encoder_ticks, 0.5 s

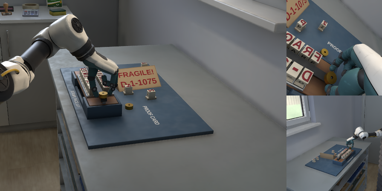R joints -19 38 125 4 -80 62, 345 -403 87, 0 0 -100, 77 -64 0, 18, tips 13 23 125, 20 67 126, 7 45 69, -10 42 61, -22 40 56. Torso joints 412. Base. Camera -491 -1035 548, 79 46 -41, 53 -85 5
1826,2485,3472,2090,1138,2750,18,13,23,125,20,67,126,7,45,69,-10,42,61,-22,40,56,412,0,0,2048

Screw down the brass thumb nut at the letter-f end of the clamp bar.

1826,2485,3472,2090,1138,2750,0,9,41,124,25,49,123,7,45,69,-10,42,62,-21,40,55,412,0,0,2048
